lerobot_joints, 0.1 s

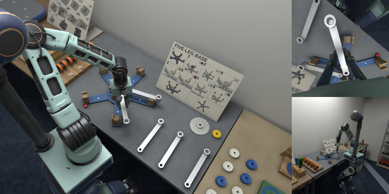R joints -88 42 -81 138 57 51 86, 323 103 126, 0 -1 -100, -87 50 -1, 23. Torso joints 331. Base. Camera -66 -431 1091, 43 41 -80, 73 -68 4
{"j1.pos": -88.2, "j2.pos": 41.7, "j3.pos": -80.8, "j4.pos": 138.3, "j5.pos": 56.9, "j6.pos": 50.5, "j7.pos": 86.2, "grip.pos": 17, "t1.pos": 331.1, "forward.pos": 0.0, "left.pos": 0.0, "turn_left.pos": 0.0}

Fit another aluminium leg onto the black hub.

{"j1.pos": -94.1, "j2.pos": 45.5, "j3.pos": -82.1, "j4.pos": 136.8, "j5.pos": 59.7, "j6.pos": 54.6, "j7.pos": 102.4, "grip.pos": 0, "t1.pos": 331.2, "forward.pos": -0.1, "left.pos": -0.1, "turn_left.pos": 0.0}
